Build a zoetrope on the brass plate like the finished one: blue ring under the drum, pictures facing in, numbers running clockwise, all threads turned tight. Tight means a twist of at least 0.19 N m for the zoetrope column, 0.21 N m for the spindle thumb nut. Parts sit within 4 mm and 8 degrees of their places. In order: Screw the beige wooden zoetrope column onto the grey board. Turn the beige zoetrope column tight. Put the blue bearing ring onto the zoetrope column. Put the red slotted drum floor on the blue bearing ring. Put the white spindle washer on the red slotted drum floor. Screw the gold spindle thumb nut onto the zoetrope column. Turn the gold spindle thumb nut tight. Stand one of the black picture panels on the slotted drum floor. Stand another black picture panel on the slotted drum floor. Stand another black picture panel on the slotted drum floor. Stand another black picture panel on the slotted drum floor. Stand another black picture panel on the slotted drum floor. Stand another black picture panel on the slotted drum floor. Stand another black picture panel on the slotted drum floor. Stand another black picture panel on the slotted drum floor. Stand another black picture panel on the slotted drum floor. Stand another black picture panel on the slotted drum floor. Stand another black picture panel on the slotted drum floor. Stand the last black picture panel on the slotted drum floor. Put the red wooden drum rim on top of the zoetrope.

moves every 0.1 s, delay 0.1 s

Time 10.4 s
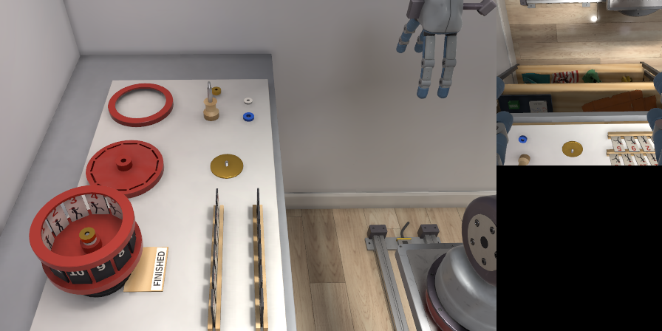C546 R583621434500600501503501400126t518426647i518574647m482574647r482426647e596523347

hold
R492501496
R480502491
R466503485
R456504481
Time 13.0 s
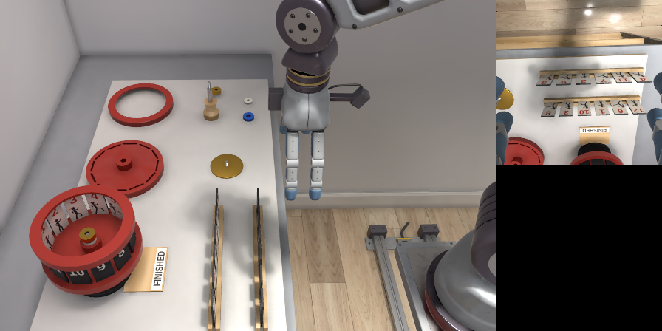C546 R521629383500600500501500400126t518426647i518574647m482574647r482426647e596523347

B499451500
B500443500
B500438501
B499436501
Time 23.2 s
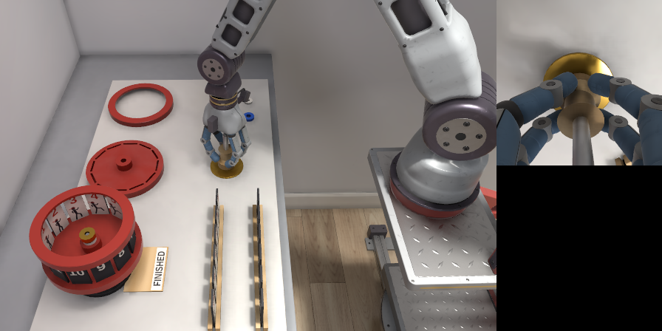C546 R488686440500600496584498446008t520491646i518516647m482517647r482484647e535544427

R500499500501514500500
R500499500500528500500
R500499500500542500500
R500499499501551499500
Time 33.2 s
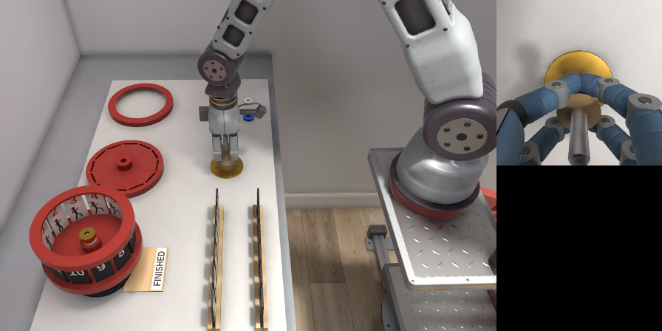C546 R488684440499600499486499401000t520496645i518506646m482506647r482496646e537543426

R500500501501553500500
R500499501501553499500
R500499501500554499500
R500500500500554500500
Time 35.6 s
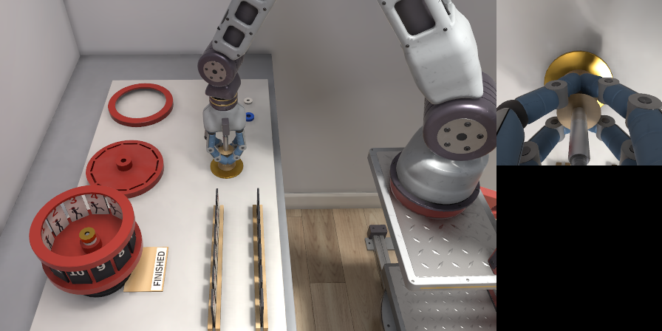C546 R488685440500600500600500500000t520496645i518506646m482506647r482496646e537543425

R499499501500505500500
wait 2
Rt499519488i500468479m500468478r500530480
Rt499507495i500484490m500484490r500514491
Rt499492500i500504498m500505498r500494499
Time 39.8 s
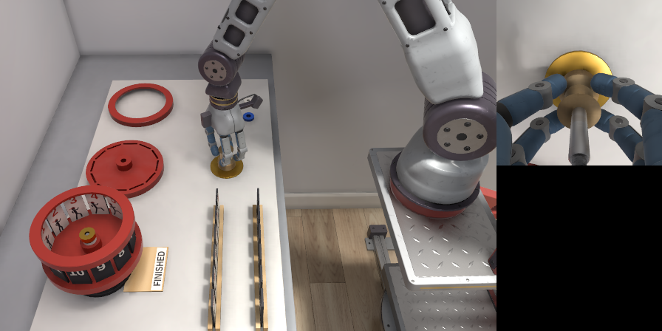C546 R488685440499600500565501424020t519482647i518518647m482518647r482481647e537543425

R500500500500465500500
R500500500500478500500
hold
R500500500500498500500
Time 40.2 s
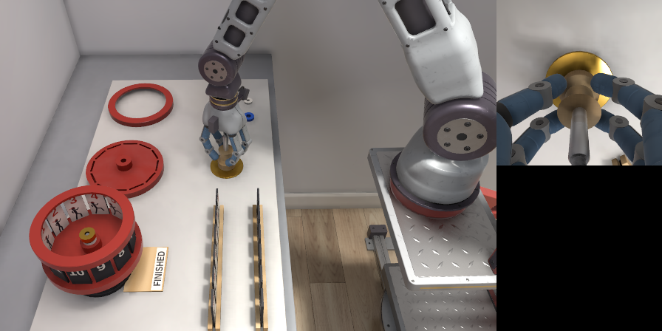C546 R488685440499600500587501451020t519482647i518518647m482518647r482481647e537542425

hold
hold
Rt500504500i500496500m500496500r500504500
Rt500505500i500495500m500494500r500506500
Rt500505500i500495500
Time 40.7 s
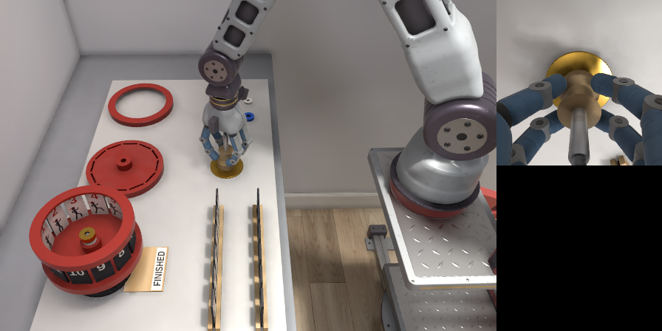C546 R488685440499600500588501452017t519484647i518517647m482516647r482483647e537543425

Rt500505500i500495500m500494500r500506500
Rt500505500i500495500m500494500r500506500
Rt500505500i500495500m500494500r500506500
Rt500505500i500494500m500499500r500506500
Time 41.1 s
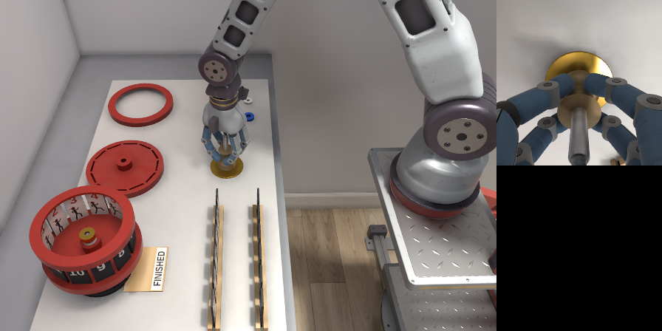C546 R488685440499600500588501452005t519490647i518511647m482510647r482489647e537543425

Rt500501500i500499500m500497499r500502499
Rt500511495i500485493m500483492r500517492
Rt500518491i500474486m500472485r500527485
R500500500500507500500t500519490i500473485m500471484r500528484
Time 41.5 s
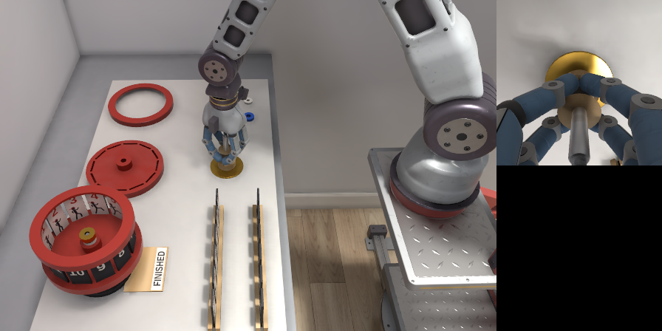C546 R488685440499600500588501452000t519494646i518507646m482506646r482494646e537543425

R500500500500519500500m500474485
R500500500500532500500
R500500500500544500500
R500500500500550500500
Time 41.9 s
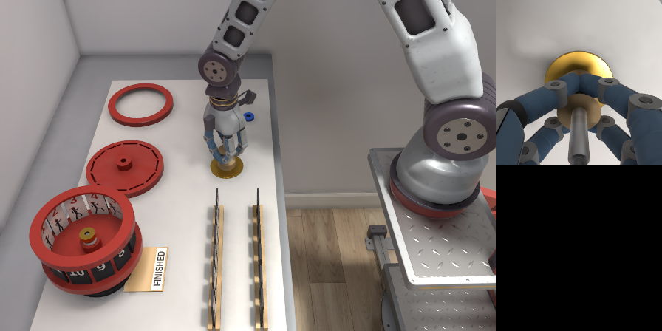C546 R488685440500600500558500419000t519495646i518506646m482505646r482495646e537543425

R500500501500552500500
R500500501500553500500
R500500500500553500500t499517490i500474485m500473484r500526484
R500500500500552500500t499520488i500471482m500470481r500529481
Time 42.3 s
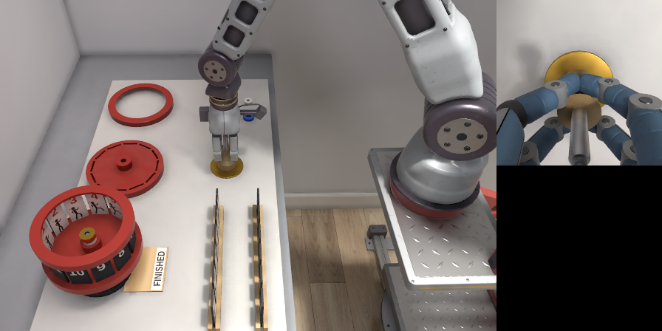C546 R488685440499600500484500401000t519495646i518506646m482505646r482495646e537543425

R500500500500552500500t499516491i500476486m500474485r500525485
R500500500500553500500
R500500500500553500500
R500500500500552500500
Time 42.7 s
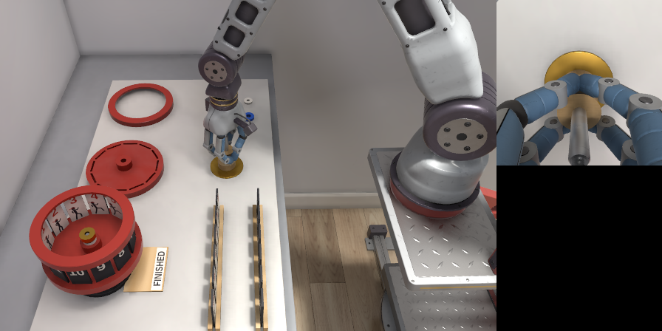C546 R488685440499600500419499441000t519495646i518506646m482505646r482495646e537543425

R500500500500552500500
R500500500500553500500
R500500500500553500500
R500500500500553500500
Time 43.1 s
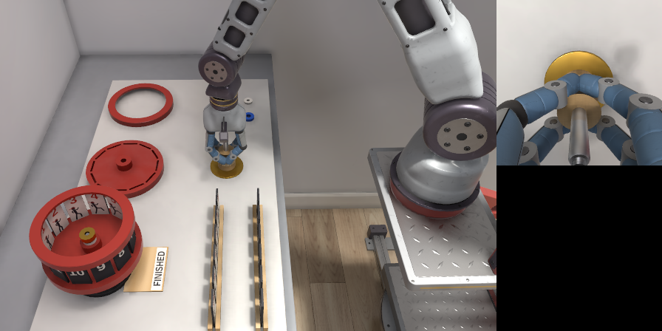C546 R488685440499600500401499514000t519495646i518506646m482505646r482495646e537543425

R500500500500552500500
R500500500499552500500
R500500500499553500500
R500500500500553500500
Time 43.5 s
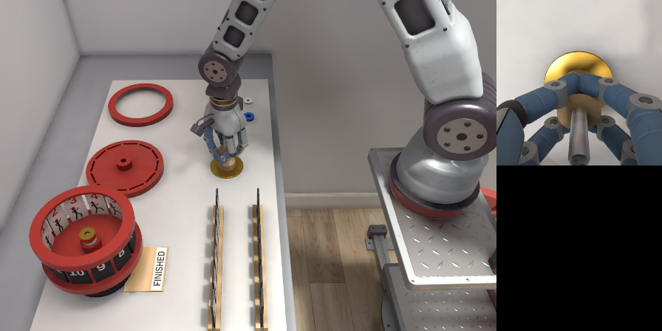C546 R488685440499600500440500580000t519495646i518506646m482505646r482495646e537543426

R500500500500552500500
R500500500500552500500
R500500500500553500500
R500500500500553500500
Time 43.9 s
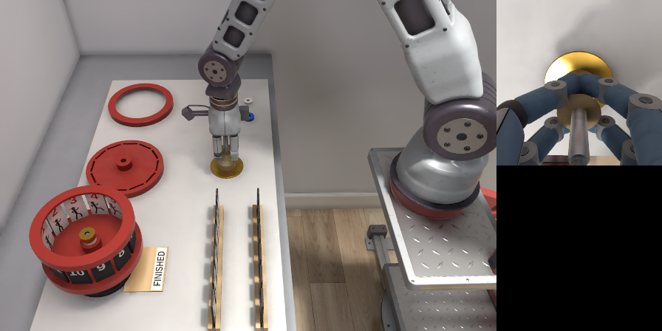C546 R488685440500600500513500599000t519495646i518506646m482505646r482495646e536543425

R500500500500553500500
R500500500500553500500
R500500500500552500500
R500500500500552500500
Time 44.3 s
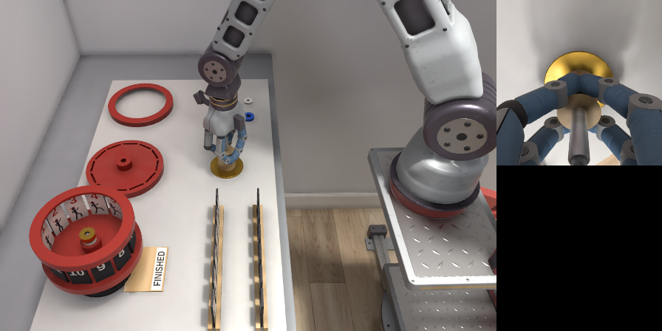C546 R488685440500600500579500561000t519495646i518506646m482505646r482495646e536543426

R500500500500552500500
R500500500500546500500
R500500500500535500500
R500500500500522500500
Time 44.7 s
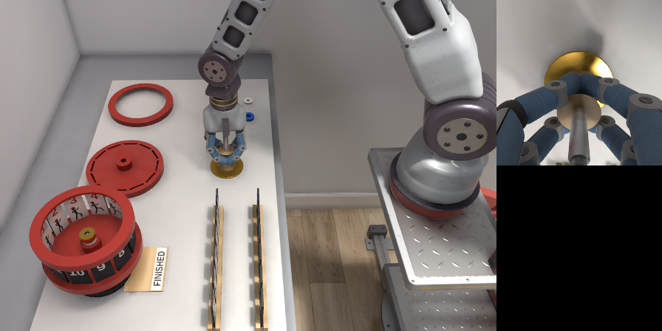C546 R488685440500600500600500500000t519495646i518506646m482505646r482495646e536543426

hold
R500499500501502500500
hold
hold
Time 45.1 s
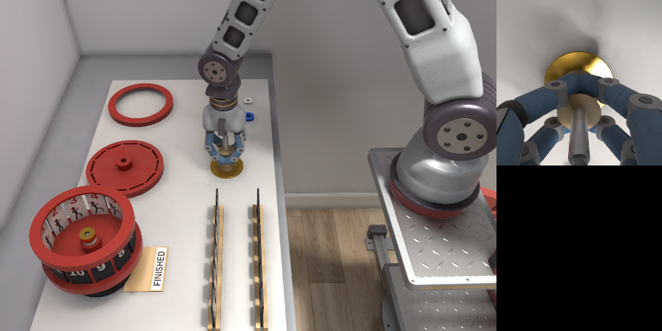C546 R488685440500600500600500491000t519495646i518506646m482505646r482495646e536543425

hold
Rt499513493i500479488m500478488r500522488
Rt499503497i500492494m500491494r500509494
Rt499491500i500507499m500507499r500493499
Rt499487501i500512501m500512501r500488501
Rt499487502i500514502m500514502r500486502
Rt499491501i500512502m500512502r500487502
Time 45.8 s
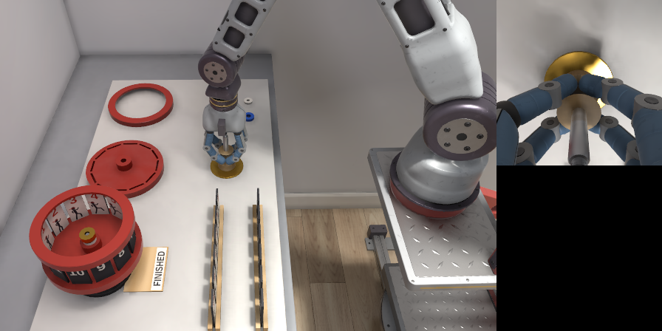C546 R488685440500600500600500492011t519486646i518513646m482512646r482488646e537543425

Rt500498500i500504500m500504500r500495500
Ri500499500r500500499
R500501500500493500500i500498500m500498500r500502500
R500501500500481500500t500501500r500502500
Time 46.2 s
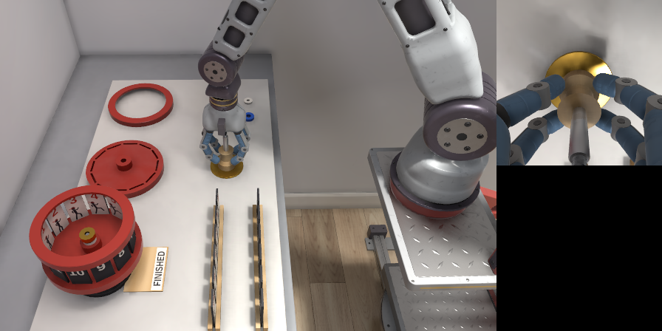C546 R488685440500600500600500493022t518481646i518519646m482519647r482480646e536543425

R500500500499467500500m500499500
R500500500499456500500
R500500500500450500500
R500500500500448500500
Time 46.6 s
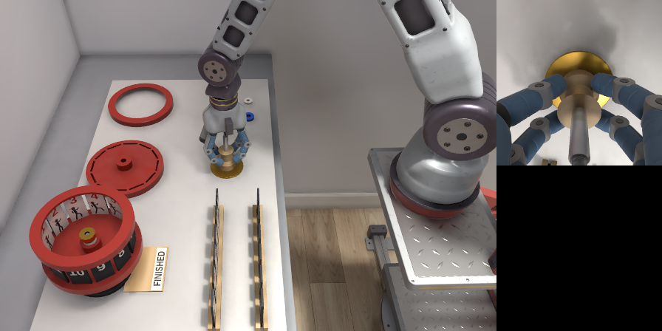C546 R488685440500600500590500544021t518482646i518518647m482518647r482482647e536543426

R500500500500448500500
R500500500500448500500
R500500500500448500500
R500500500500448500500
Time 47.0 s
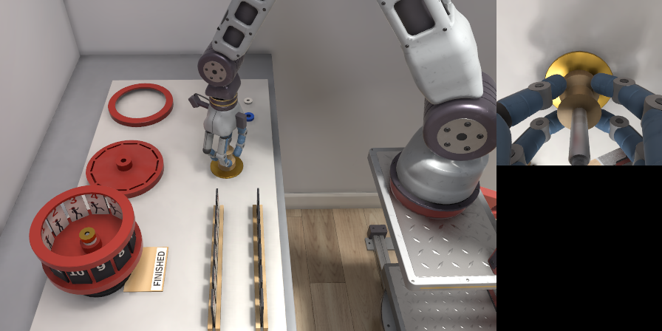C546 R488685440500600500533500594020t518482646i518518647m482518647r482482647e536543425

R500500500500447500500
R500500500500447500500
R500500500500448500500
R500500500500448500500
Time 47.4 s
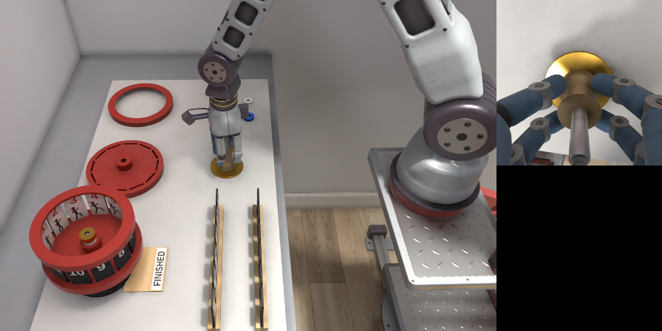C546 R488685440500600500457500590020t518482646i518518647m482518647r482482647e536543425

R500500500500448500500
R500500500500448500500
R500500500500447500500
R500500500500447500500
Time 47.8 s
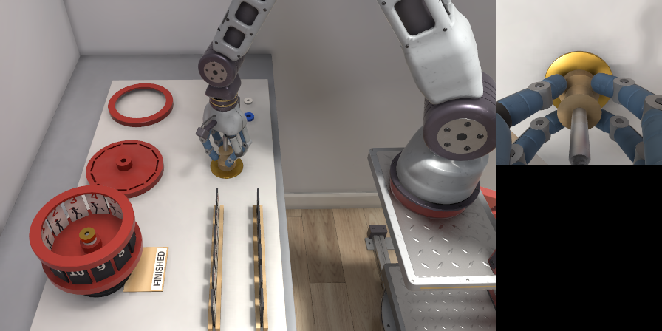C546 R488685440499600500406499534020t518482646i518518647m482518647r482482647e536543425

R500500500500448500500
R500500500500448500500
R500500500500448499500
R500500500500448499500
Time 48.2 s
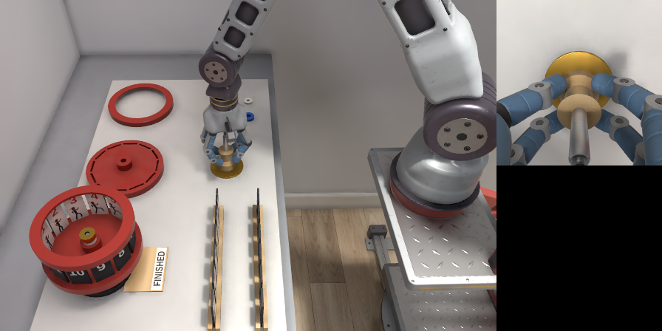C546 R488685440499600500409499458020t518482646i518518647m482518647r482482647e536543425

R500500500500448500500
R500500500500447500500
R500500500500447500500
R500500500500448500500
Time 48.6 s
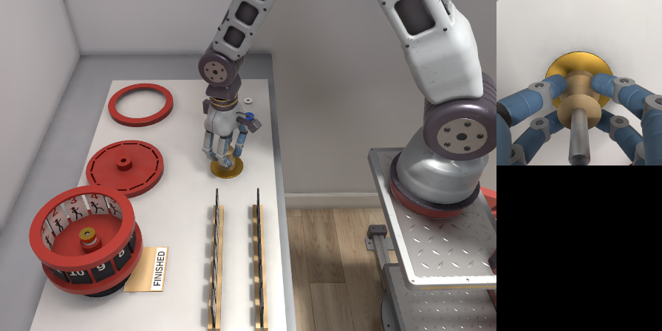C546 R488685440500600500465500406020t518482646i518518647m482518647r482482647e536543425

R500500500500448500500
R500500500500448500500
R500500500500448500500
R500500500500448500500
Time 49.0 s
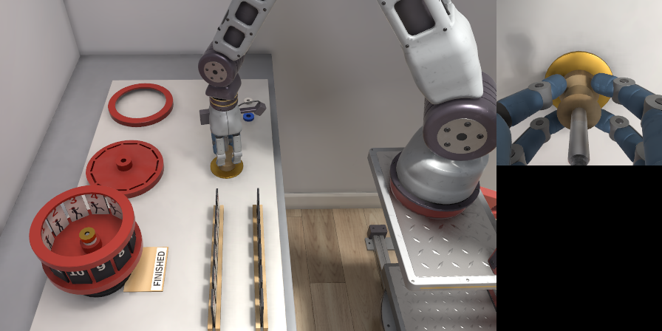C546 R488685440499600500540500409020t518482646i518518647m482518647r482482647e536543425

R500500500500454500500
R500500500500465500500
R500500500500478500500
hold
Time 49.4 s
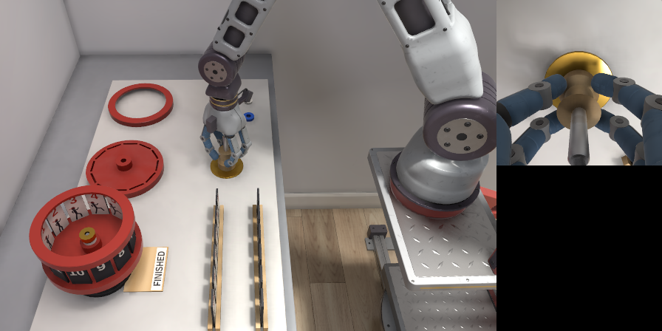C546 R488685440499600500585500448020t518482646i518518647m482518647r482482647e536543425

R500500500500498500500
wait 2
Rt500503500i500496500m500496500r500503500
Rt500504500i500495500m500495500r500505500
Rt500505500i500495500m500495500
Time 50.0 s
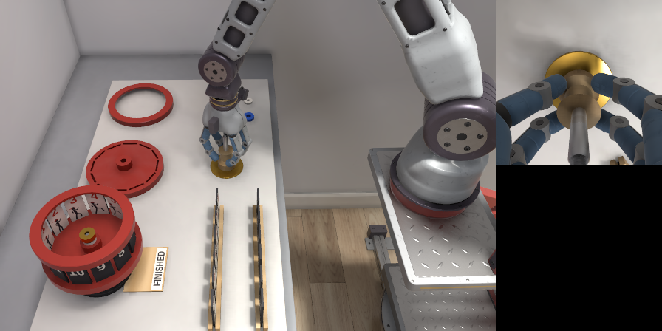C546 R488685440500600500588500452018t518483646i518517647m482517647r482483647e536543425

Rt500505500i500495500m500495500r500505500
Rt500504500i500495500m500495500r500505500
Rt500504500i500495500m500495500r500505500
Rt500505500i500495500m500495500r500505500
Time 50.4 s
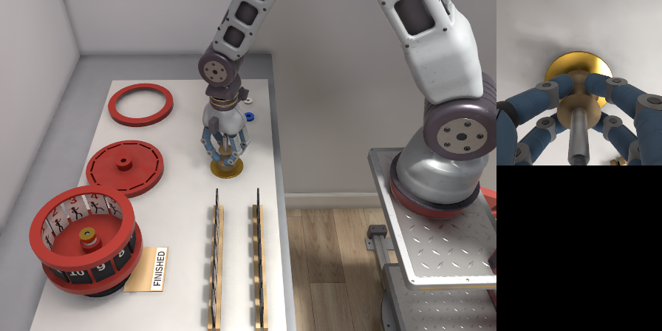C546 R488685440500600500588500452006t518489646i518511647m482511647r482489647e536543425

Rt500505500i500494500m500494500r500505500
Rt500505500r500506500
Rt500506497i500491496m500491496r500509496
Rt500516492i500477488m500477488r500523488
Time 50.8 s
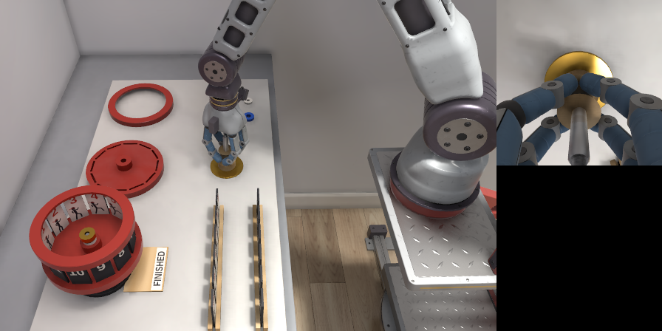C546 R488685440499600500588500452000t519492647i518508648m482508648r482492648e537543425

Rt500524485i500465477m500465477r500534477
R500500501500507500500t499526485i500463475m500463475r500537475
R499500501500519500500r500535476
R499499501501532500500t499523486
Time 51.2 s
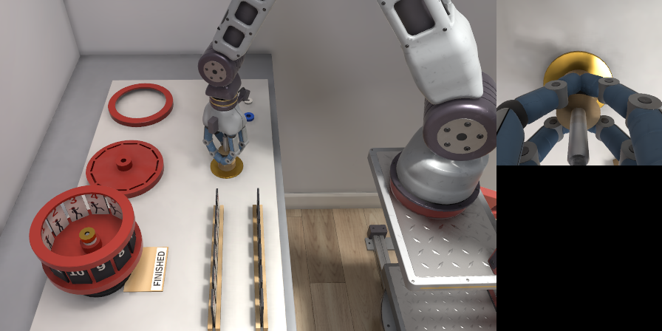C546 R488685440500600499581500441000t520496645i518507647m482505646r482495646e536543426

R500500500501544500500m500465476
R500500500501551501500
R500500501501552501500
R500500501501552500500
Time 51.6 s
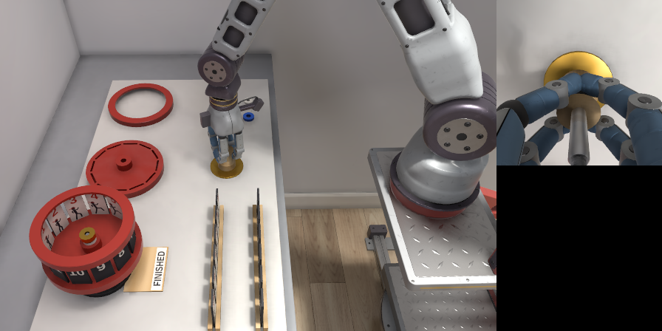C546 R488685440500600500523500403000t520496645i518506647m482505646r482495646e536543426

R500500501500553500500
R500500501500553500500
R500500501501552500500
R500500501501552500500
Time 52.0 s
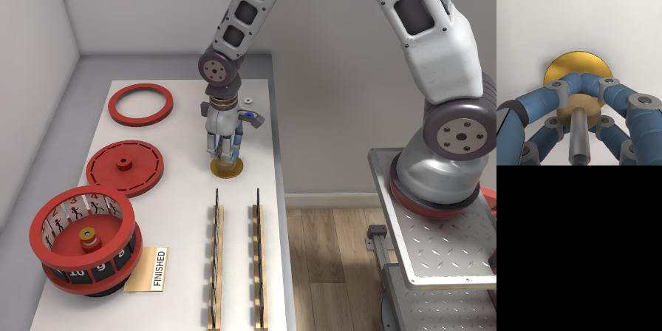C546 R488685440499600499448499415000t520496645i518506647m482505646r482495646e536543426

R500500500501552500500
R500500500501553499500
R500500501500553499500
R500500501500552500500
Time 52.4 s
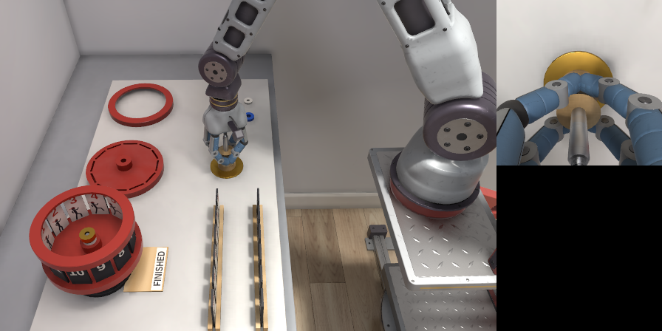C546 R487685440499600500403499476000t520496645i518506647m482505646r482495646e536543426

R500500500500552500500
R500500500500553499500
R500500500500553499500
R500500500500552499500
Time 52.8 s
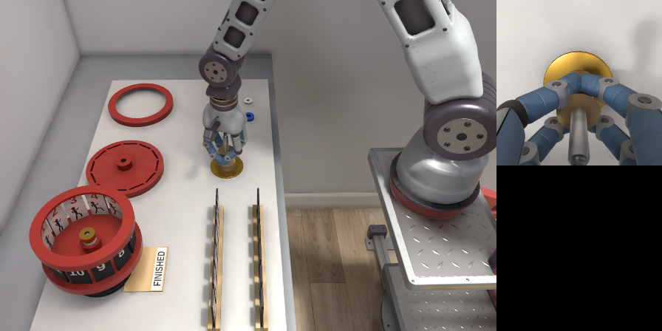C546 R488685440499600500414499551000t520496645i518506647m482505646r482495646e536543425

R500500500500552500500
R500500500499553500500
R500500500499553500500
R500500500499553499500
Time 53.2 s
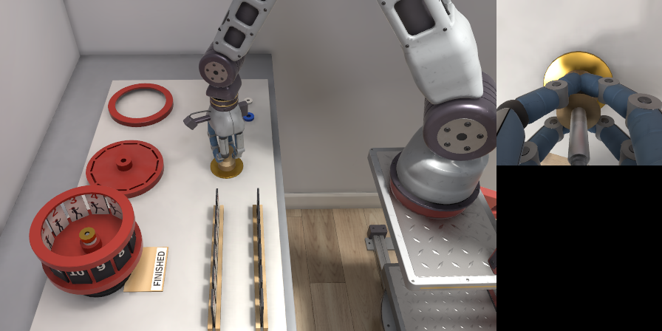C546 R488685440499600500475499597000t520496645i518506647m482505646r482495646e536543426

R500500500500553500500
R500500500500553500500
R500500500499552500500
R500500500499552500500
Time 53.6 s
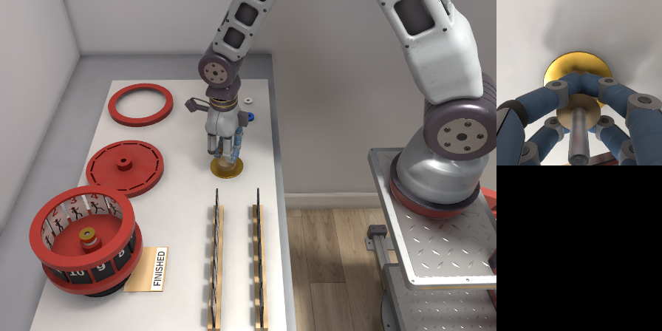C546 R488685440500600500550500587000t520496645i518506647m482505646r482495646e536543425

R499500500500553501500
R499500500500552501500
R499500500500552501500
R499500500500546501500
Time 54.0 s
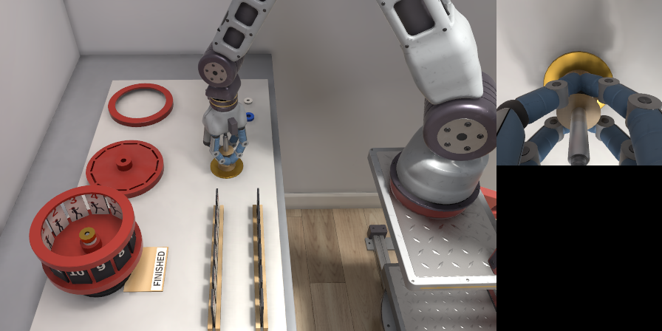C546 R488685440500600500596500527000t520496645i518506647m482505646r482495646e536543425

R499500500500535501500
R499500500500522501500
hold
R499500501500502501500
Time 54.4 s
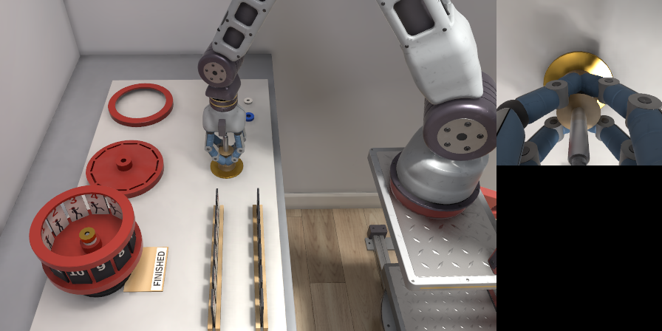C546 R488685440500600500600500492000t520496645i518506647m482505646r482495646e536543425

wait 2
Rt499519488i500468479m500469479r500530480
Rt499507495i500484490m500485490r500515491
Rt499491500i500504498m500505499r500495499
Rt499486502i500512500m500513501r500487501
